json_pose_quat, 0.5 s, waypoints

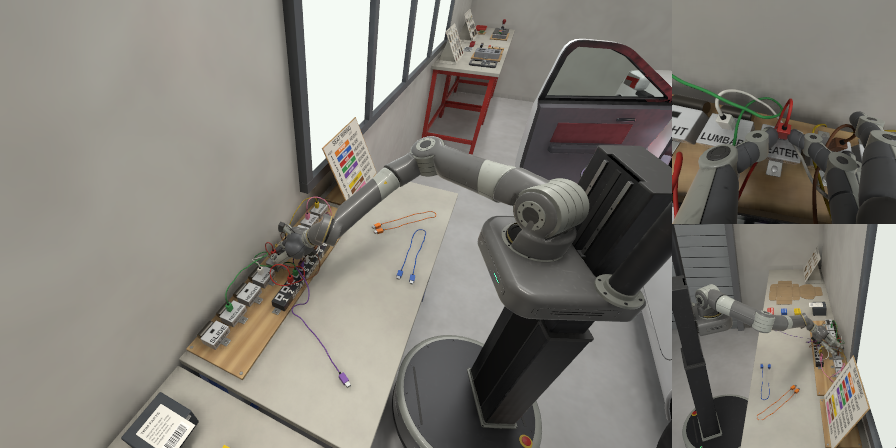R 786 -214 77, 71 -27 -65, -27 -96 10, 12, tips 0 -20 176, 30 94 176, 0 15 178, -30 94 177. Base. Camera 528 639 951, 4 -76 -65, -100 -4 -1
{"arm": {"position": [0.786, -0.214, 0.077], "rotation": [0.102, 0.902, -0.103, 0.406], "gripper": 0.012, "thumb": [0.000, -0.020, 0.176], "index": [0.030, 0.094, 0.176], "middle": [0.000, 0.015, 0.178], "ring": [-0.030, 0.094, 0.177]}, "base": [0.000, 0.000, 0.000]}

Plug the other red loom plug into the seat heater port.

{"arm": {"position": [0.787, -0.213, 0.070], "rotation": [0.108, 0.903, -0.100, 0.405], "gripper": 0.000, "thumb": [0.000, 0.004, 0.165], "middle": [0.000, -0.020, 0.159], "ring": [-0.030, 0.095, 0.176]}}
